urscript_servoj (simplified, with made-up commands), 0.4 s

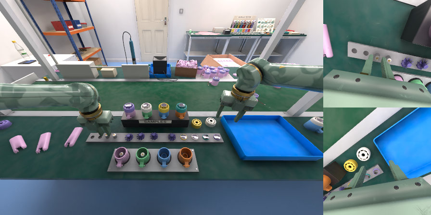R joints 128 50 -119 96 -104 92 -147, 568 -298 94, -1 0 -100, -34 -94 0, 66. L joints 126 50 -122 110 120 -82 79, 515 256 44, 0 0 -100, -1 -100 0, 24. Torso joints 168. Base. Head 0 42. Camera 232 0 455, 74 0 -67, 0 -100 0
right: servoj([2.2406, 0.8646, -2.0689, 1.6671, -1.8217, 1.6088, -2.5581])
right: rq_move(101)
left: servoj([2.1972, 0.8700, -2.1303, 1.9198, 2.0893, -1.4378, 1.3719])
left: rq_move(200)
set_torso([0.168])
set_base([0.000, 0.000, 0.0000])
set_head([0.0012, 0.7336])

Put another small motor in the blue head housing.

left: servoj([2.1972, 0.8687, -2.1297, 1.9166, 2.0921, -1.4390, 1.3699])
left: rq_move(255)
set_base([0.000, 0.000, -0.0001])
set_head([0.0026, 0.7335])
